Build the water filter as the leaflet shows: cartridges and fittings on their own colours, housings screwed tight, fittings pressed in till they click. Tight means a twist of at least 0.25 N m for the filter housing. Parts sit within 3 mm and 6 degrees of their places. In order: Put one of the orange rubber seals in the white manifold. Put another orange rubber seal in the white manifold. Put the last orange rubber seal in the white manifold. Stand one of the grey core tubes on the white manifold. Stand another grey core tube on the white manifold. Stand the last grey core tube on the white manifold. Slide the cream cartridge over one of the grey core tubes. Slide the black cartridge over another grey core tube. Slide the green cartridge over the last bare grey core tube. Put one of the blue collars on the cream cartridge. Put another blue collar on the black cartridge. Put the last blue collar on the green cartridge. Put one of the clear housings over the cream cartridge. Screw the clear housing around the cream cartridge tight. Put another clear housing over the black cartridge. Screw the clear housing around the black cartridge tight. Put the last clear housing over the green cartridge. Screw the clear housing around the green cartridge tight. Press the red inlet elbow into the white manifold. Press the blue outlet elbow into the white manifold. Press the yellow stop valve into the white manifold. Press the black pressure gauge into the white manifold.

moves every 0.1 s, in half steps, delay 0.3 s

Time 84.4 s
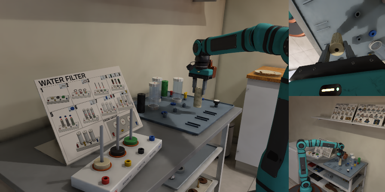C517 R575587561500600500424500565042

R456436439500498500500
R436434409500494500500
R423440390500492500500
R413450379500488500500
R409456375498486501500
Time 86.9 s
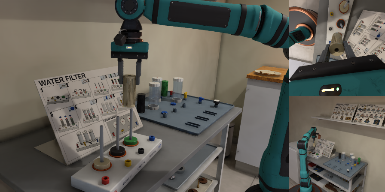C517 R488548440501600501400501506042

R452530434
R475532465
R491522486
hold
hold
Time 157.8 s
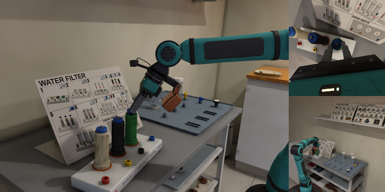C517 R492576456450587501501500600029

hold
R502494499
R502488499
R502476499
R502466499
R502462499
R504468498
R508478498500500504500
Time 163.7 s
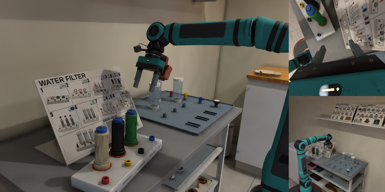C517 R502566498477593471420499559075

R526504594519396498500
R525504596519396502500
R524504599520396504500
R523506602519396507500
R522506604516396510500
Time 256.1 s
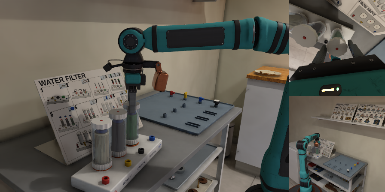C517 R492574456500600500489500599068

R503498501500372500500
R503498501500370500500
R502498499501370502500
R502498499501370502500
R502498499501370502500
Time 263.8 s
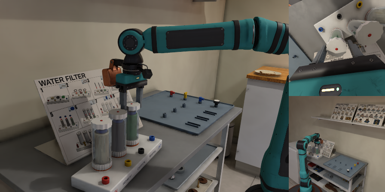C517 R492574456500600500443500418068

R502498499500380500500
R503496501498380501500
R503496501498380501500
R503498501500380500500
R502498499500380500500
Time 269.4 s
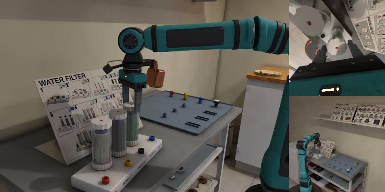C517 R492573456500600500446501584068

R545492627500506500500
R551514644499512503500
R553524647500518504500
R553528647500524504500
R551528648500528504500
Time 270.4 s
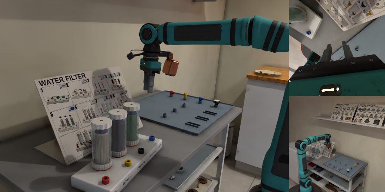C517 R508571507496600497466501594034

R552530650502544508500
R552530650502546508500
R550530651504546509500
R550530651503546507500
R550530651503544507500
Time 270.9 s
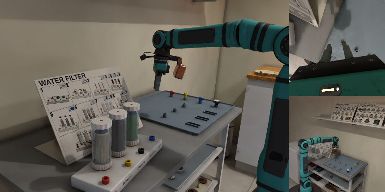C517 R519578541489599498497501600034

R550530651503544507500
R550530651505542506500
R552530650505538506500
R552530650505534506500
R552530650505532506500
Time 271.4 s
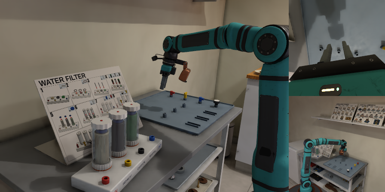C517 R530585576483598504531502595034

R550528651506528504500
R550530651505522502500
R549532643504516500500
R544536629503512501500
R534534601
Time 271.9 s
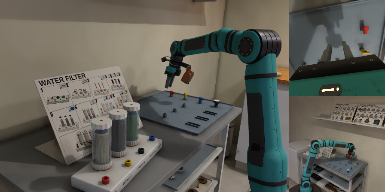C517 R541592610480597511554501584034

R522532567
R511522533
hold
hold
hold
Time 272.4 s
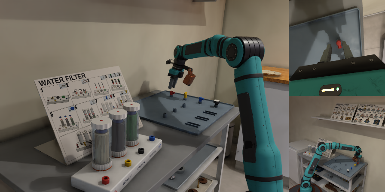C517 R549600635481597513559501581034

hold
hold
hold
R498496496
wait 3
R501504497
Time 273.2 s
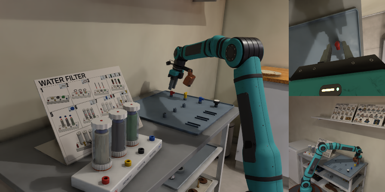C517 R549601635481597514559500580034

R501514497
R503526497
R503534497
R503530497
R501520497
R501508497
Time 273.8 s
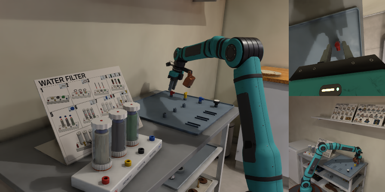C517 R549604635481597514559500581034

hold
hold
R499496498500500500475
hold
hold
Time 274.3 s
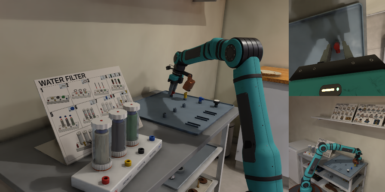C517 R549608635481597514559500581034

hold
R501492497
R501484497500500500493
R501470497
R501456497
R501450497
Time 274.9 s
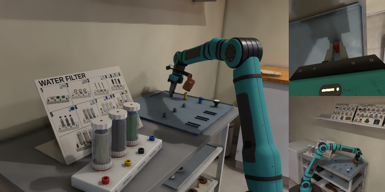C517 R549608635481597514559500581017

R501454497
R501470497
R499482498
R499492498
hold
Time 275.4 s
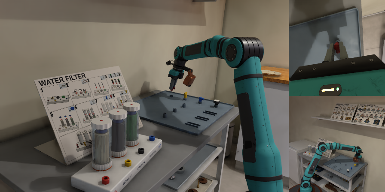C517 R549600635481597513559500580017

hold
R500484496
R498466492
R494434478
R489412457501496502500
R478402424501486502500
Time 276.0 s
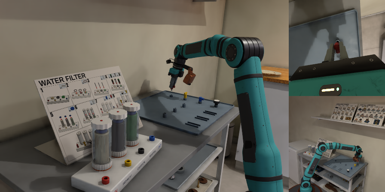C517 R549598635481597513559501581017

R471408394500474500500
R462426370500460500500
R458444356500448500500
R457460350500434500500
R455470347500422500500
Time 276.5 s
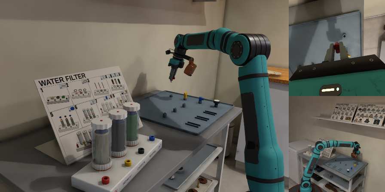C517 R546581624479597513553500585017

R455478347498410501500
R457482346497402499500
R459484349497396499500
R461486355498392501500
R466486364498390501500
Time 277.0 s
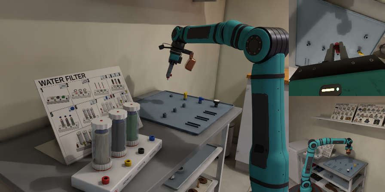C517 R536572590476597501503499600017

R468486369498390501500
R471488375500392500500
R472488378500392500500
R475488384498392501500
R475488388497392499500
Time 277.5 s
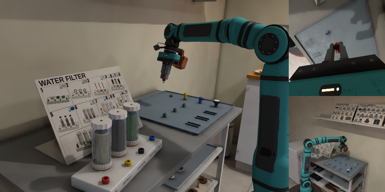C517 R528569558484597483428500569017

R475488393497392499500
R475488395500392500500
R477488398498392501500
R477488398498392501500
R474490402498392501500
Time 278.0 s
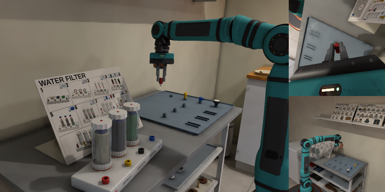C517 R522566532503597477400500491017

R474490402500394500500
R475488404500394500500
R473488404500394500500
R472488405498392501500
R471488403498392501500
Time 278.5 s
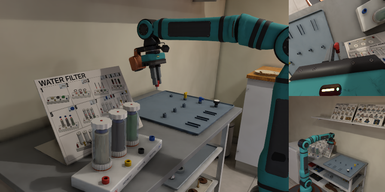C517 R517564510520597487442501419017

R471488403498394501500
R468488402500394500500
R467488401498394501500
R465490397498394501500
R464488393498394501500
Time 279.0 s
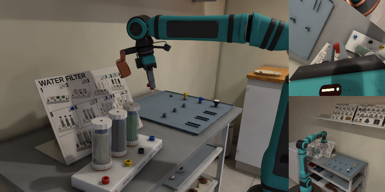C517 R511562488523597506523501403017

R462488390500392500500
R459486387498392501500
R458488381498392501500
R456486373498394501500
R455486364498394501500
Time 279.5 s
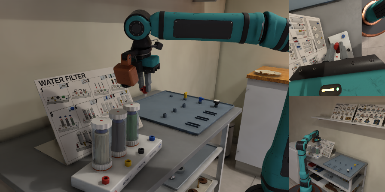C517 R503559464511597522588500453017

R451488357498396501500
R451494351497400499500
R451504346497410499500
R452518348498420501500
R456542357498432501500
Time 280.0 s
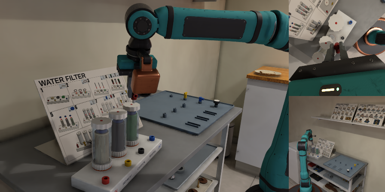C517 R493557435492597523594500535017

R463566372498444501500
R472602407497460499500
R483626444496472502500
R494634477496484502500
R500622491
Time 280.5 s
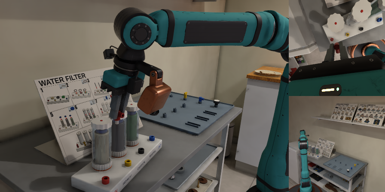C517 R483563402481597515557499582017

R501590497
R502560499
R503528501
hold
hold
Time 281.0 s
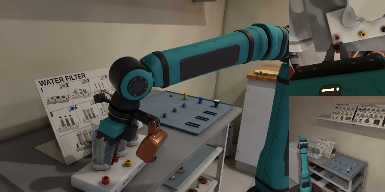C517 R480590394478597511545500589017

hold
hold
hold
R503498503
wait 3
R499500503
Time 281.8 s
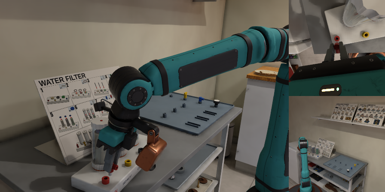C517 R480594395478597511545500589017

R494504505
R485510511500502500500
R480512514
R485514509
R494512505
R503512501
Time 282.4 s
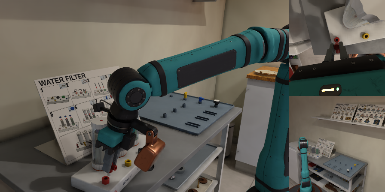C517 R479595396479597511546500589017

R504514500
R502516499
R502518499
R501516502
R503514501
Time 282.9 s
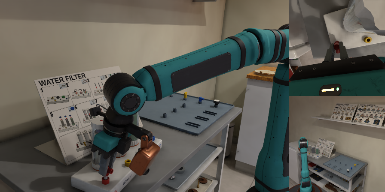C517 R477599397479597511546500589017

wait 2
R503506501
R503500501
R503496501
hold
R503494501
hold
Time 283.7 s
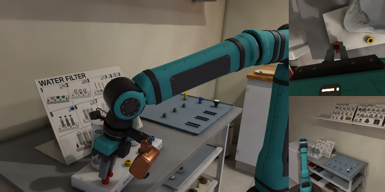C517 R477601397479597511546500589017

hold
R503494501500500500514
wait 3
R502492499
R502478499
R503456501
R503432501
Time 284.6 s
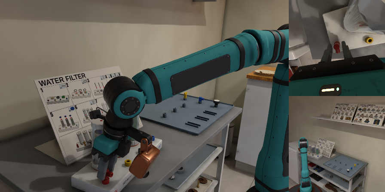C517 R477601397479597511546500589031

R503406501500502500503
R502380499
R510366511500506500500
R521364530500510500500
R538382564499518498500
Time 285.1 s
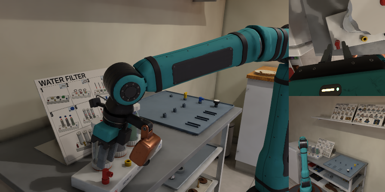C517 R477590397479597511546500589034

R555412596499526498500
R569448620498534496500
R577476632498542496500
R578496636497548495500
R578510636497554495500
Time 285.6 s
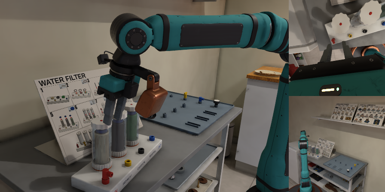C517 R482563406481597512555501583034

R580518635496560495500
R580524635496566495500
R579524633494570496500
R579526633494574496500
R579526633495578498500
